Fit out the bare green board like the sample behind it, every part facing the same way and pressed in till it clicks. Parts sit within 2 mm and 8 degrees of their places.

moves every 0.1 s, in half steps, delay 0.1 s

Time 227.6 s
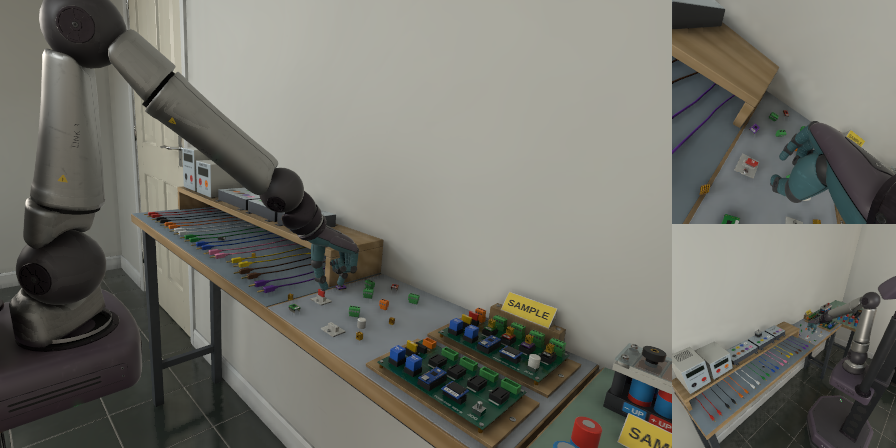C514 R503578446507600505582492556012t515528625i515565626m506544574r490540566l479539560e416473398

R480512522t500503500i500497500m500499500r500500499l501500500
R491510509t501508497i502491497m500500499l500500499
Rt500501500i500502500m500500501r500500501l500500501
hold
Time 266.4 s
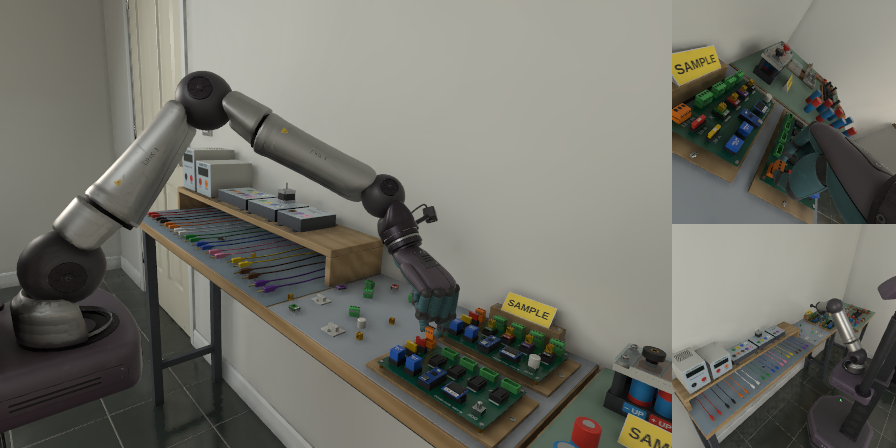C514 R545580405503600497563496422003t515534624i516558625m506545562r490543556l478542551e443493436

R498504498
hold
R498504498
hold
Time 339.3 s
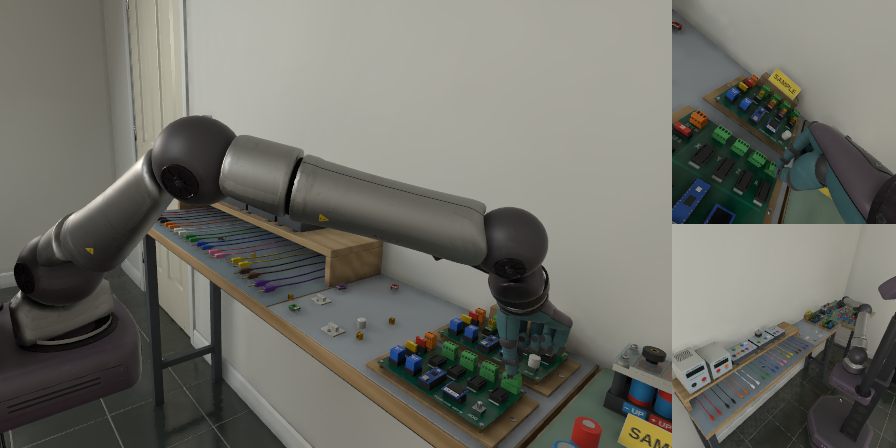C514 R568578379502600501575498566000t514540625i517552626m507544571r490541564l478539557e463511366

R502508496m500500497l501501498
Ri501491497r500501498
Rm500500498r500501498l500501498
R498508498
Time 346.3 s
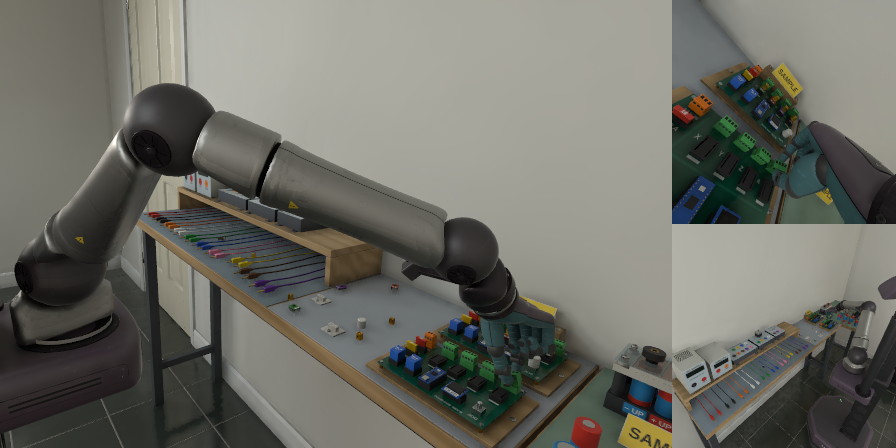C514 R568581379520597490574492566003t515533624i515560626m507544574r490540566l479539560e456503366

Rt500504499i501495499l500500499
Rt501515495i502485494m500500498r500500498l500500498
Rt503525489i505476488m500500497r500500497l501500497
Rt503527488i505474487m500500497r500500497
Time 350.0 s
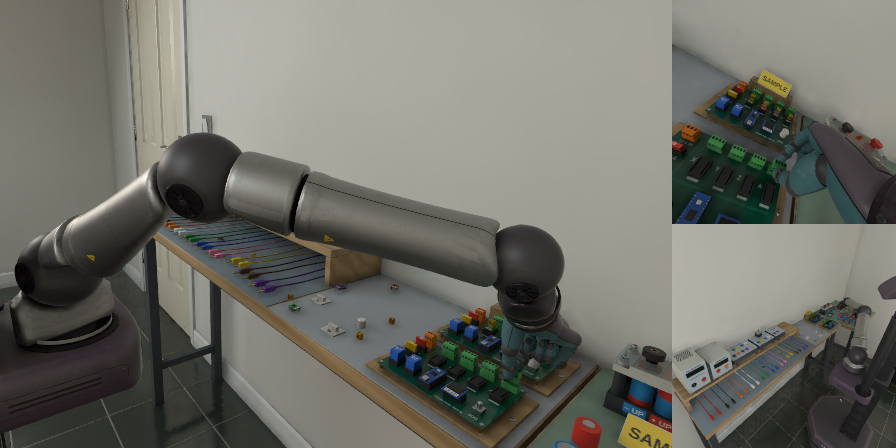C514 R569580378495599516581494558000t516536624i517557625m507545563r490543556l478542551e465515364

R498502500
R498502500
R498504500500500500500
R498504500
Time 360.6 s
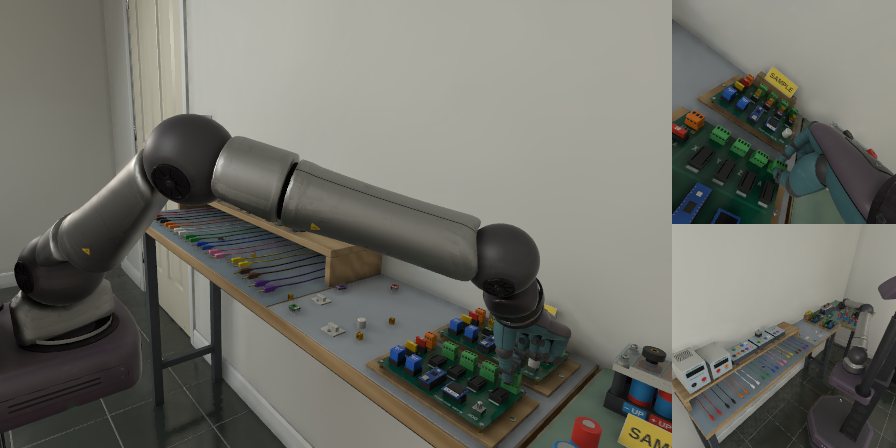C514 R568581378504600507577492563000t515536624i516557626m507545563r490543556l478542551e462511364

R496508500502500502500
hold
hold
hold
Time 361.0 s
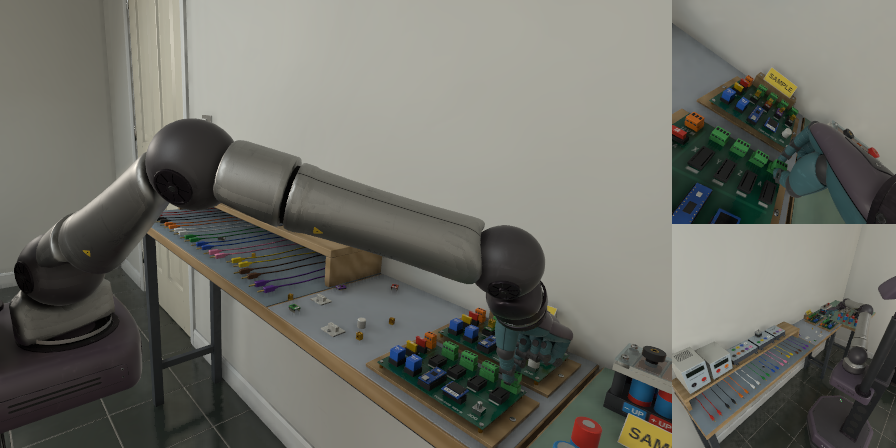C514 R568581378503600509577492563000t515536624i516557626m507545563r490543556l478542551e462512364

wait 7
R496510500
R496514500
R496516500
R496518500
R496520500
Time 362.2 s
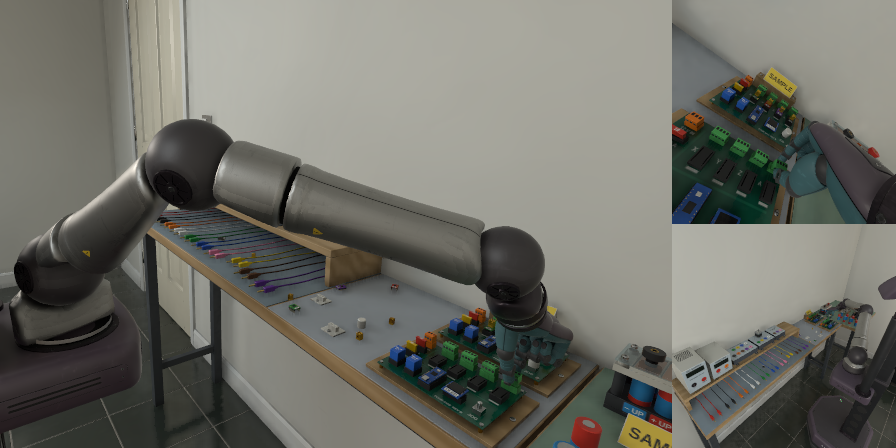C514 R568581378503600509577492563000t515536624i516557626m507545563r490543556l478542551e462512364

R496522500
R494524499500498504500
R494526499
R494528499
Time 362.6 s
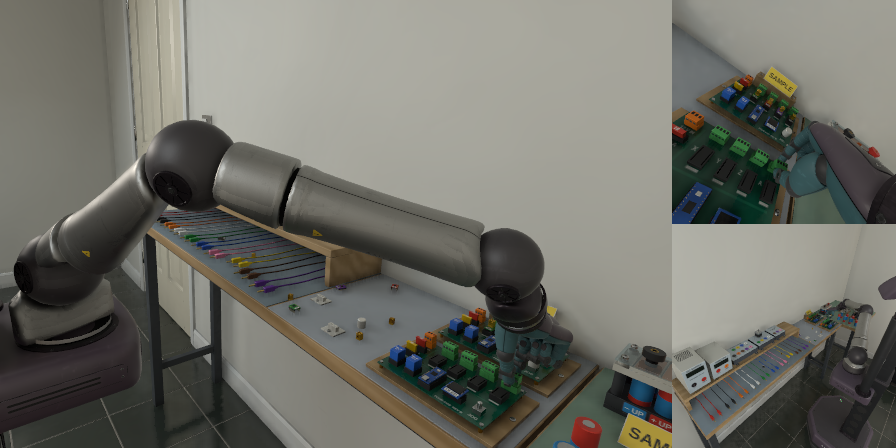C514 R568582378503600509577492563000t515536624i516557626m507545563r490543556l478542551e463513363

R494530499
hold
hold
hold
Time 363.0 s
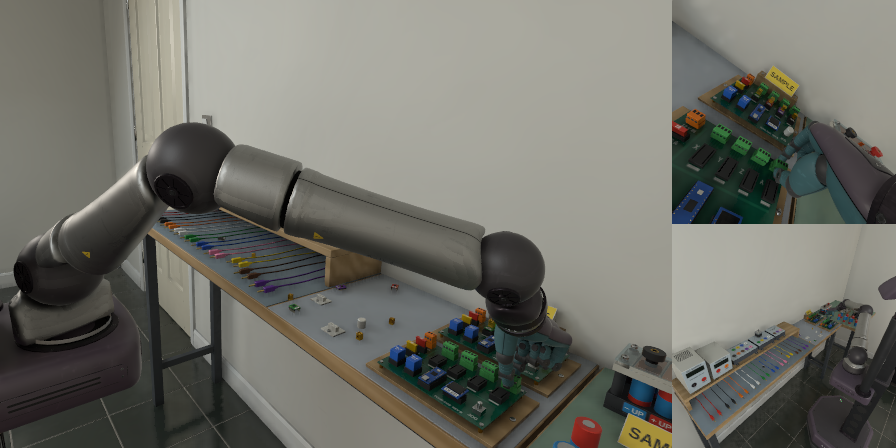C514 R568583378503600509577492563000t515537624i516558626m507545563r490543556l478542551e463513363

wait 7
R496508500
R498498502500500500500t502522491i504475489
R498496502t501507498i501491497
Rt500499500i500501500
Rt500497500i500503500
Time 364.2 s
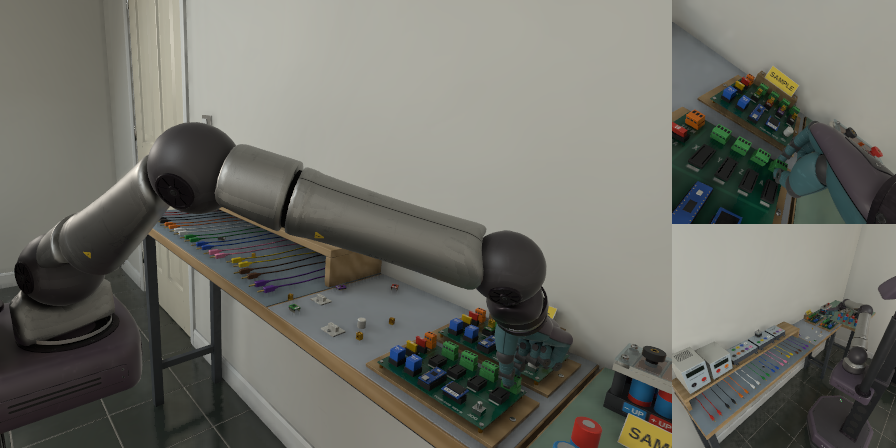C514 R568582378502600509577492563001t515536624i516558626m507545563r490543556l478542551e463513363

Rt500496500i500504500
hold
R498496500t500499500i499503500m500500501r500499501l500500501
Ri499501499m500498504r500498504
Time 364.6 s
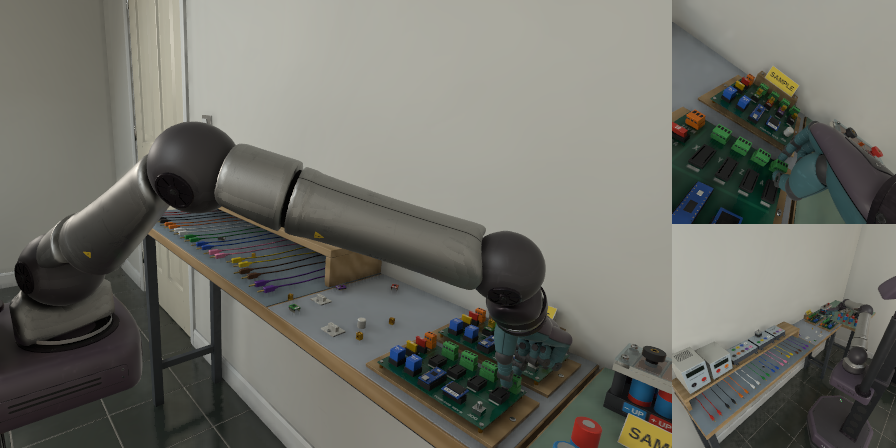C514 R568582378502600509577492563007t515532624i516562626m507545563r490543556l478542551e463513363

Rm500497505r500499503l501498505
Rm500500505r500499506l500499503
Rt500499500i500499500m500500503l501497504
Ri500499500m500500502l501498503
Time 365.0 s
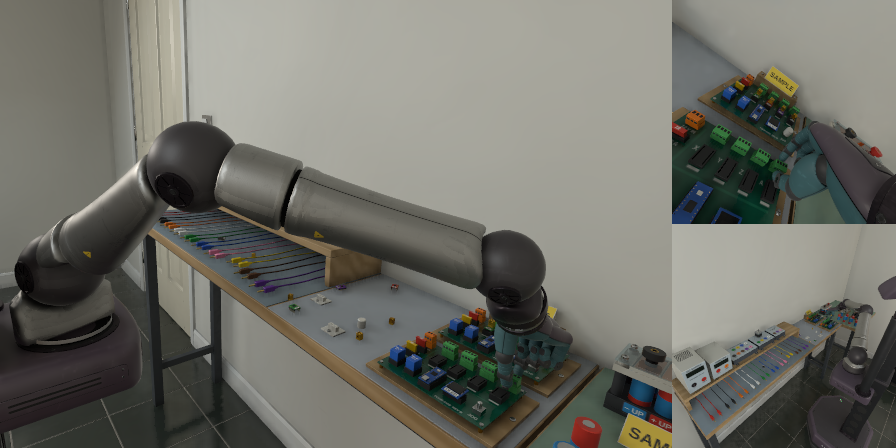C514 R568582378502600509577492563006t515532624i515563625m507543568r490541560l478540555e463513363

Rm500500502r500500502l501499503
Rm500500502r500500502
R496494504500502500500m500500502r500500502
R489476513500510500500m499500502l500501501
R477458530500522500500m499500502r500499501
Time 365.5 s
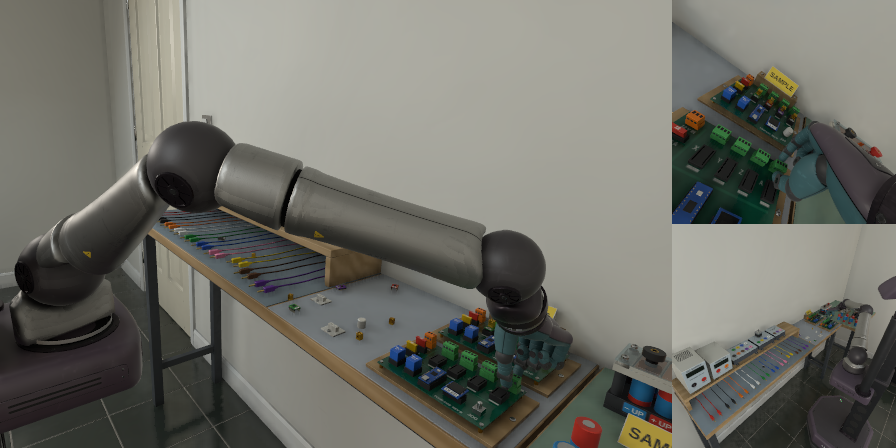C514 R568582378502600509577492563007t515531624i515563625m507543571r490541565l479538558e463513364

R456454558502540500500m500500502
R438464584504558500500m500501502
R424480599506568501500
R420492599506572501500
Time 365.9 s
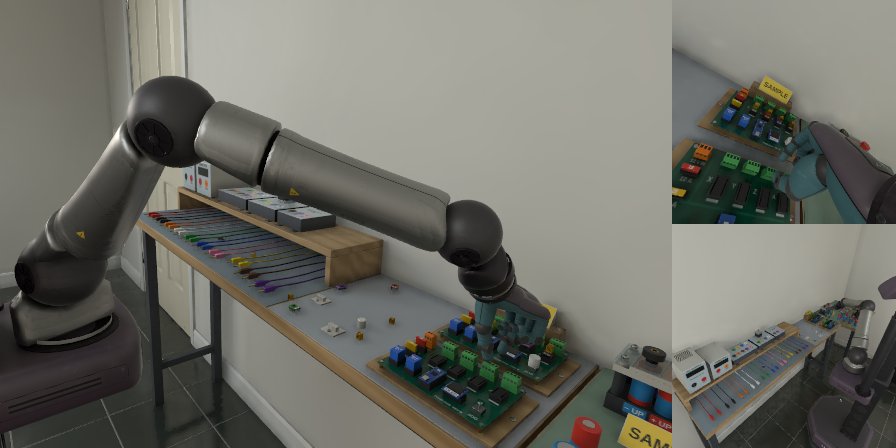C514 R563576387504599509589492545007t515531624i515563625m506543573r490540566l479539559e454499371

R425498591506568501500
R432498584506564501500e441442631
R438496578506560501500e445460627
R442496575506554501500e448472623
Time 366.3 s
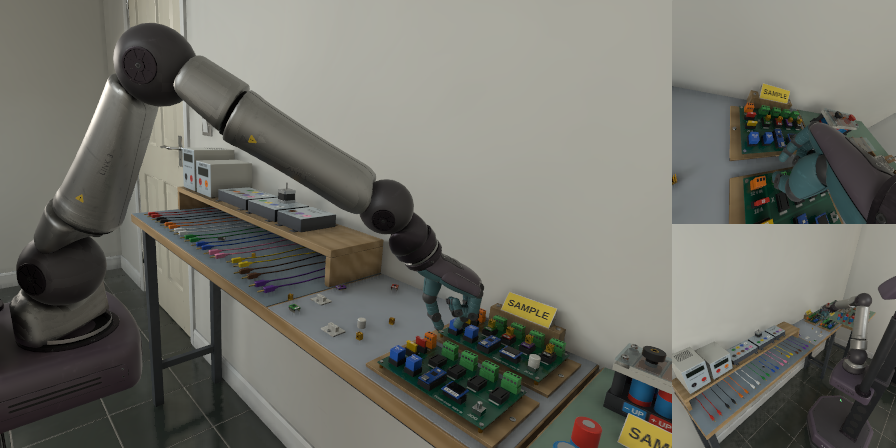C514 R550575404508599511600492505007t515531624i515563625m506544574r490540566l479539559e441484392

R447498571506552501500e450484620
R447502571506552501500e453494614
R447508571506552501500e455502608
R449518567506550501500
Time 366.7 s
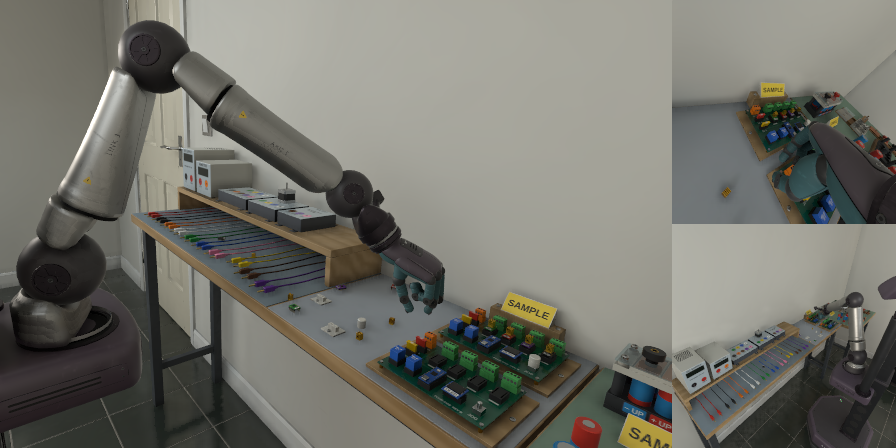C514 R540575417511599511596493473007t515531624i515563625m506544574r490540566l479539559e432480413

R456528558506544501500
R468532543506532501500
R481530526504518500500
R491520511502508500500
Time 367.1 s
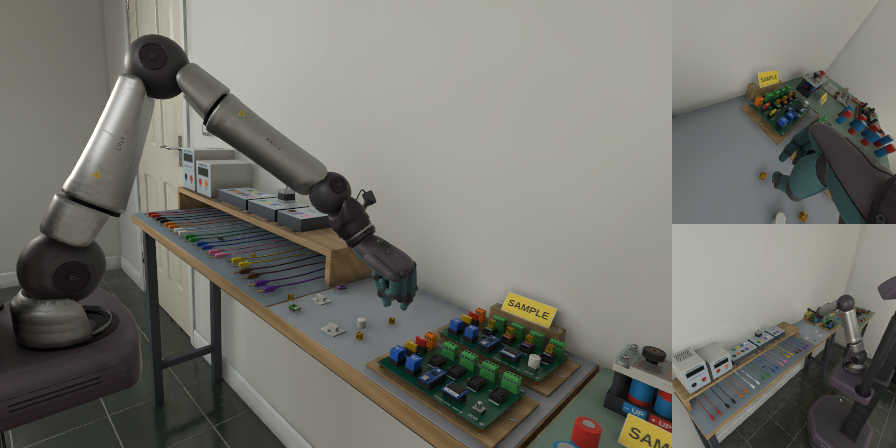C514 R532579428514598512585494448007t515531624i515563625m506544574r490540566l479539559e427482429

R496510502500504500500
hold
hold
hold
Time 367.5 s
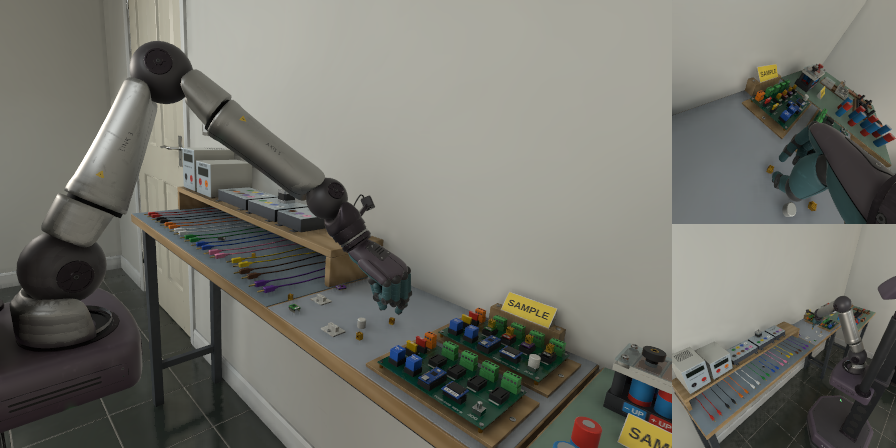C514 R531582429514598512583495445007t515531624i515563625m506544574r490540566l479539559e427483433

hold
R500500500
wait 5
R500500496
hold
hold
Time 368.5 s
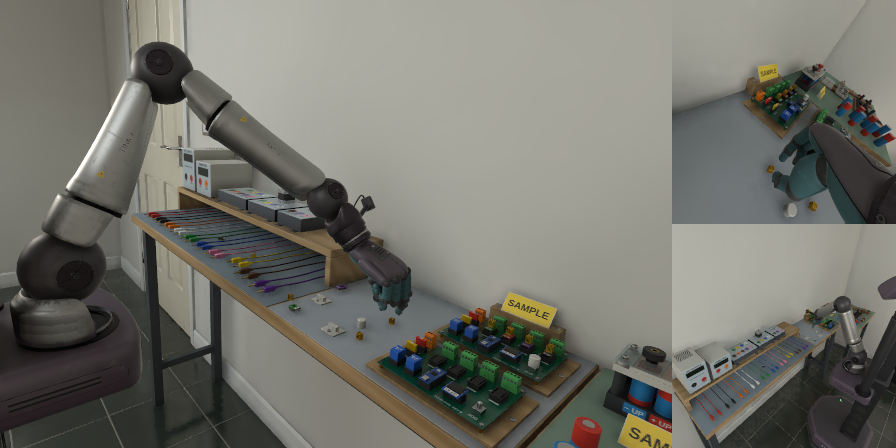C514 R532582429514598512583495445007t515531624i515563625m506544574r490540566l479539559e427483433

hold
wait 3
R502510502
R503520506500498500500
R503524506
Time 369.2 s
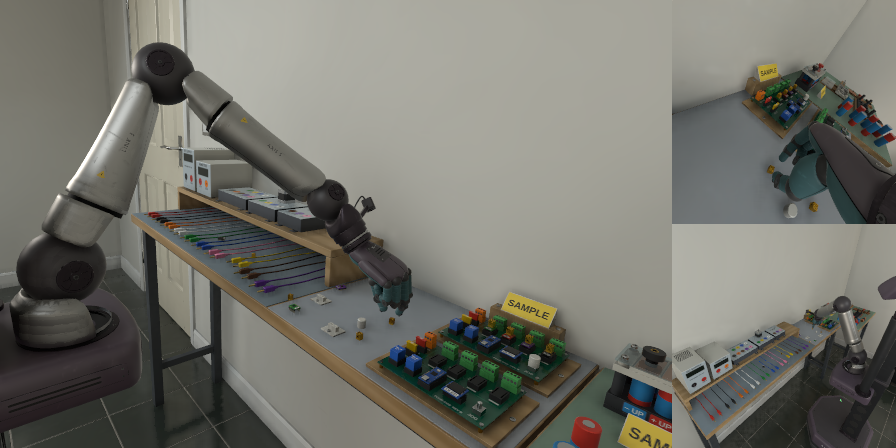C514 R532583429514598512583495445007t515531624i515563625m506544574r490540566l479539559e427484433

R502522504
R500518500
R500514500
hold
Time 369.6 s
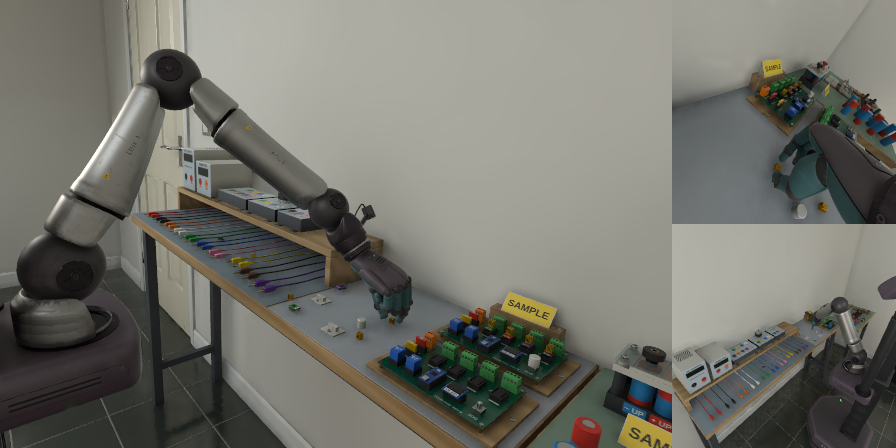C514 R532587430514598512584495445007t515531624i515563625m506544574r490540566l479539559e429485435

hold
hold
Rt500503500i500495500
hold
Rt500503500i500495500
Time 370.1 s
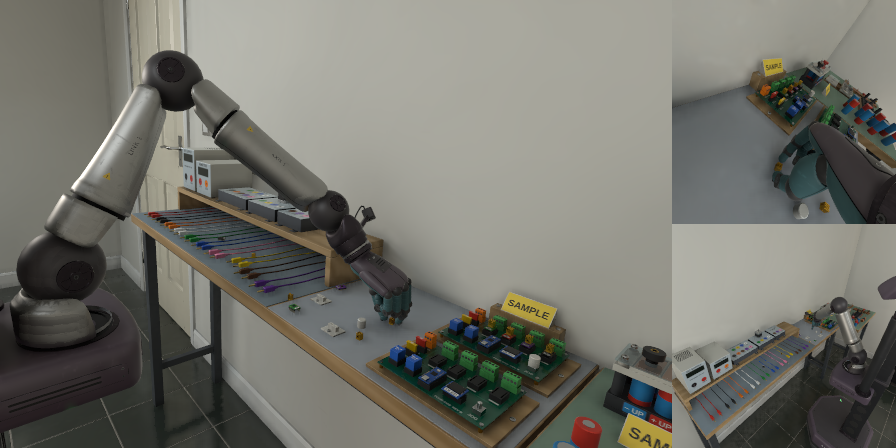C514 R533588430514598512584495445005t515532624i516560626m506544574r490540566l479539559e430486436

Rt500503500i500495500
Rt500503500i500495500
Rt500501501
Rt501503499i501495498
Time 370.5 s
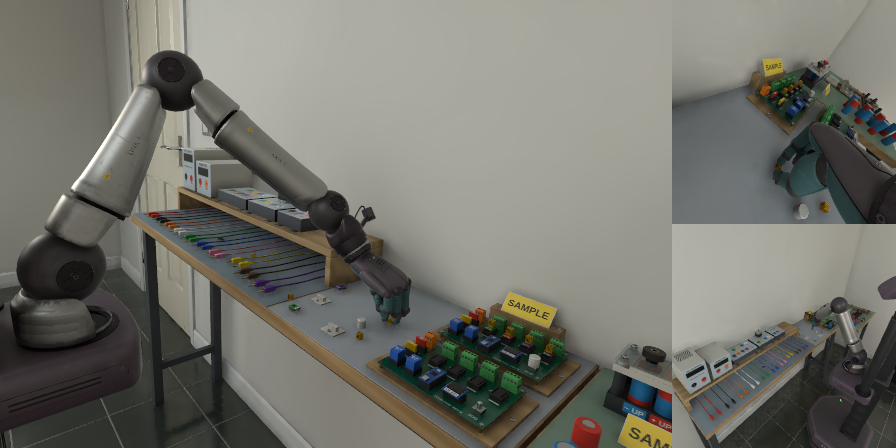C514 R533588430514598512584495445000t515534624i516556626m506544574r490540566l479539559e430486436

Rt501509497i501491496m500500497r500500497l500500498
Rt502513495i502489495l501500497
Rm500500497r500500497
Rt501513496i502488496m500500497r500500497l501501498
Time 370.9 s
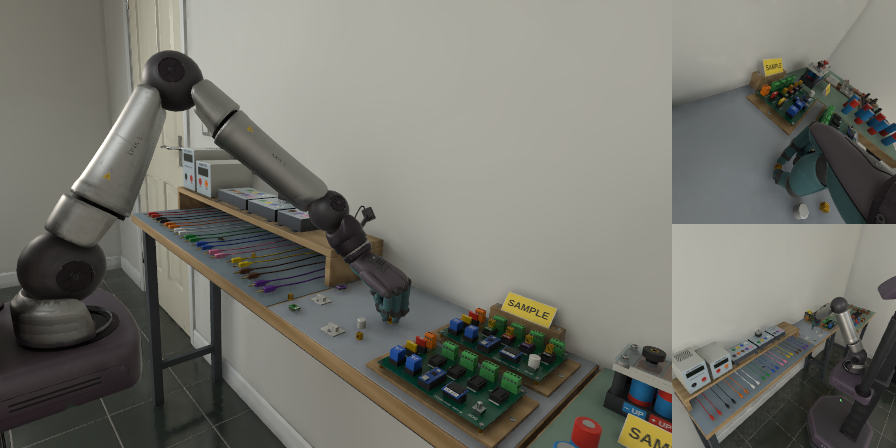C514 R533588430514598512584495445000t515535624i516554625m506544572r490540563l479539557e430486436

Rt501512496m500500497r500500497l500500498
Rm500500497r500500497l500500498
Rm500500497r500500497l500500498
hold
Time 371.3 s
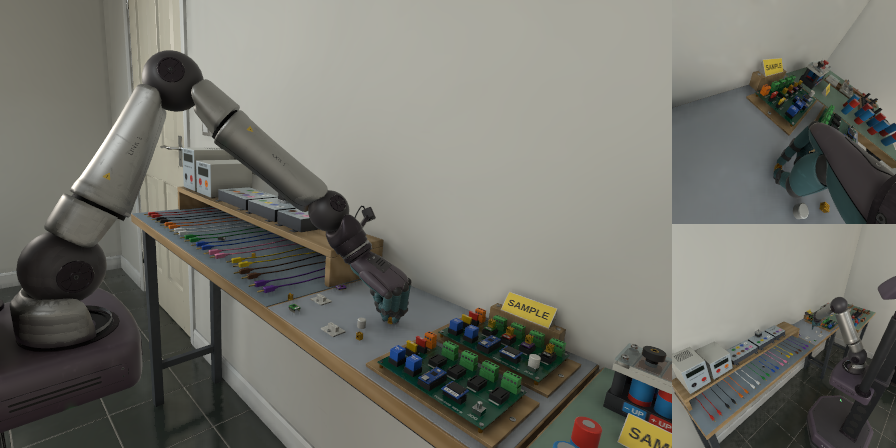C514 R533588430514598512584495445000t514536624i516554626m506544568r490540560l479540554e430486436

Rt502512496m500500497r500501498l500501498
R501488506
R504470522500496500500m500500497r500501498l500501498
R509458553500492500500
R515460592500486500500
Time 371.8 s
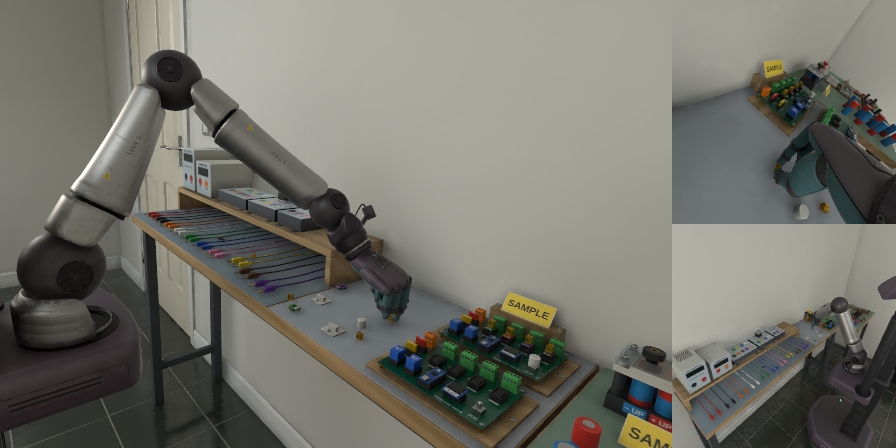C514 R533586431514598512584495446000t514536624i516554626m506544564r490541557l478541552e429485435

R520472621500484500500m500501499r499502499l500501500
R523484635500482502500
R522490629502482502500
R519492614502484500500
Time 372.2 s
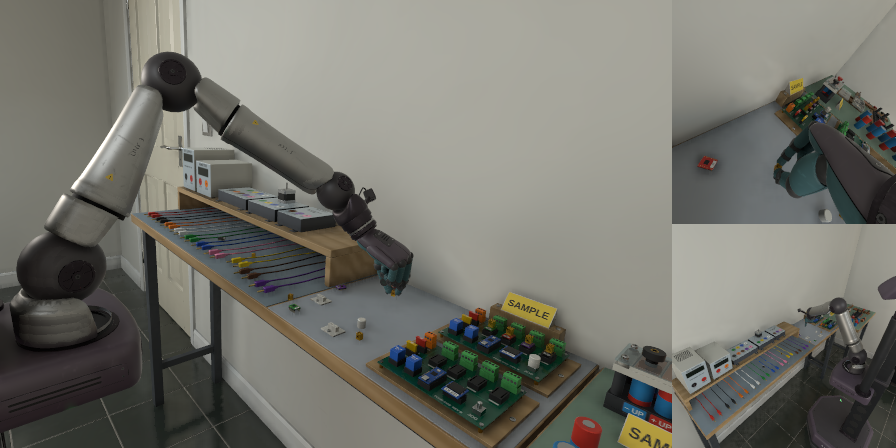C514 R536581450512598513588495454000t514536624i516554626m506545563r490542556l478542551e429487438

R517498594502486500500
R513504576502488500500
R509510553
R505514529
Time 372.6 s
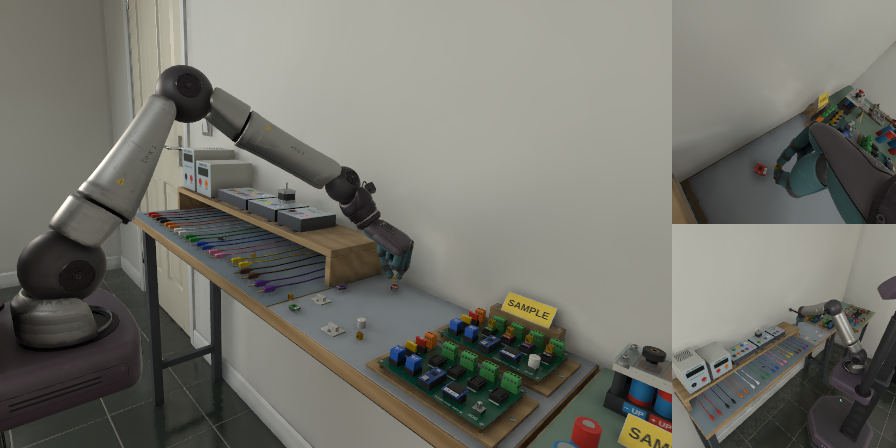C514 R539580469510598514592496462000t514536624i516554626m506545563r490543556l478542551e433491443

R503512512
R500508502
hold
hold
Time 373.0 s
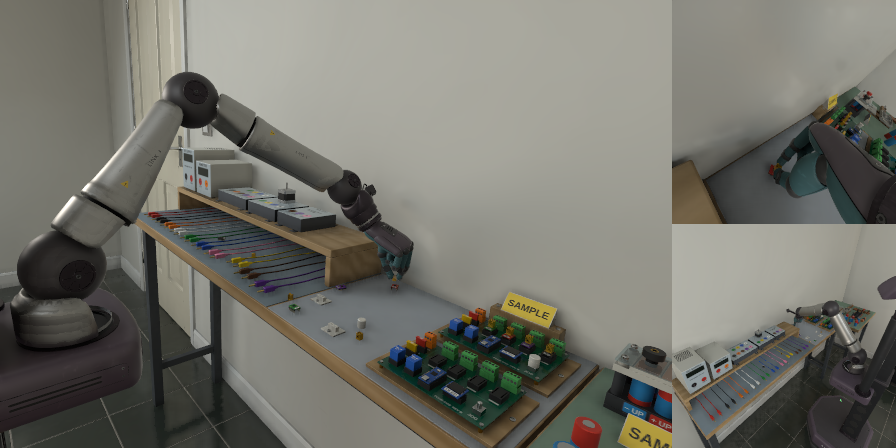C514 R540583473510598515593496463000t514536624i516554626m506545563r490543556l478542551e434493445

Rt503512496
hold
hold
hold
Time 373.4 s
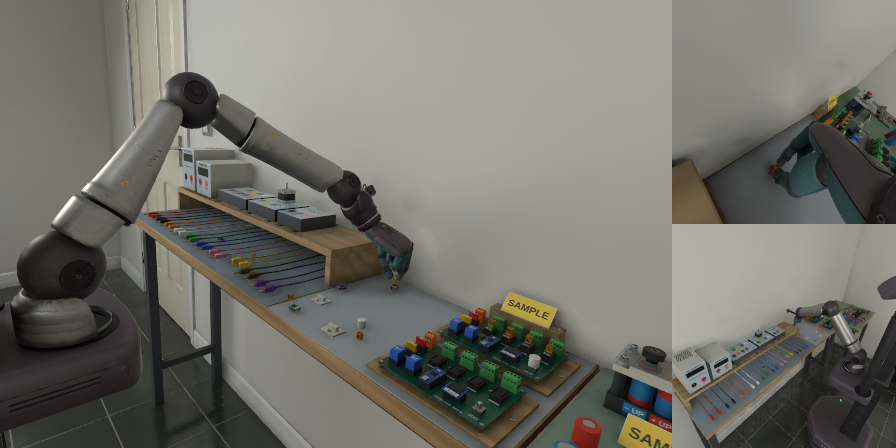C514 R540583473510598515593496463000t515536624i516554626m506545563r490543556l478542551e434493445

hold
hold
R500502498499500494500
R500506496497500488500
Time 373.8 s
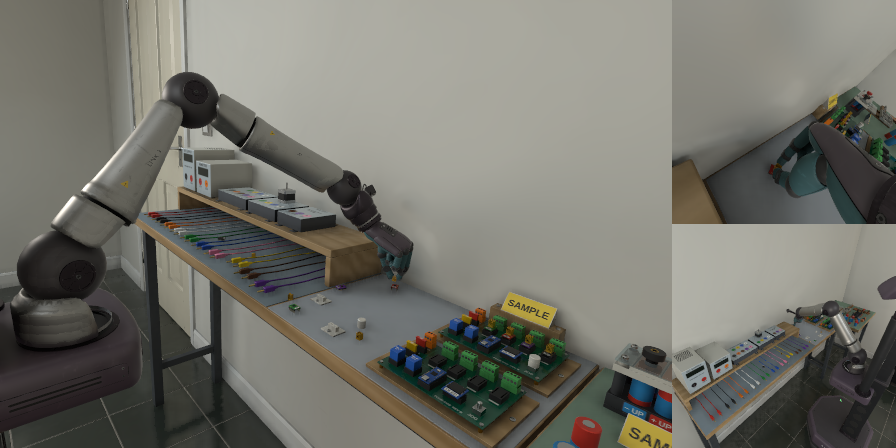C514 R540583473510598515593496463000t516535624i516554626m506545563r490543556l478542551e434493445

R498508498498500484500
R498504498499502486500
R498504498
R500506496
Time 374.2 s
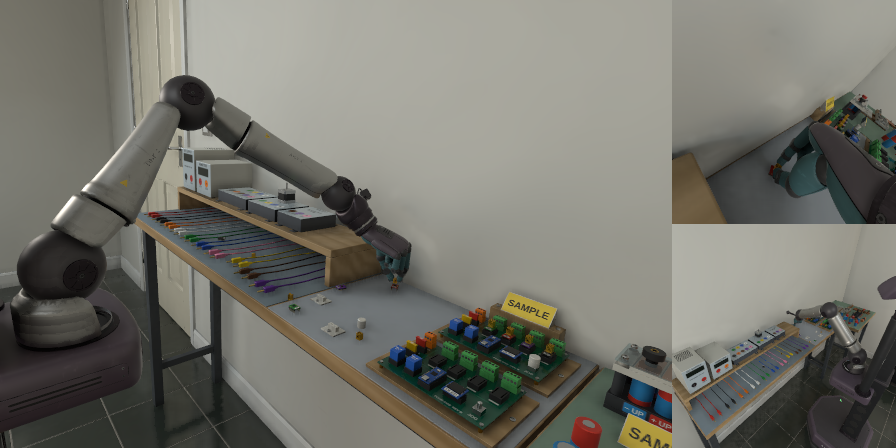C514 R540584473518597514592488463000t516535624i516554626m506545563r490543556l478542551e431495449

R500506496
R500504496
hold
hold
